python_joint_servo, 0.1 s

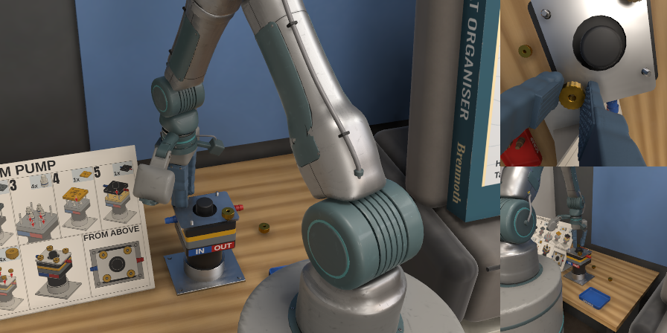R joints -20 38 115 -1 27 -39, 486 168 182, 0 -1 -100, -87 49 0, 22. Torso joints 378. Base. Camera -619 366 1086, 77 -24 -59, -26 -96 5
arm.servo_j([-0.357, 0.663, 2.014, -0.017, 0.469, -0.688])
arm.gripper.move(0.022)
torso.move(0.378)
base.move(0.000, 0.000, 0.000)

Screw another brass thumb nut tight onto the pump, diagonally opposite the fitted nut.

arm.servo_j([-0.359, 0.666, 2.004, -0.005, 0.468, -0.235])
arm.gripper.move(0.011)
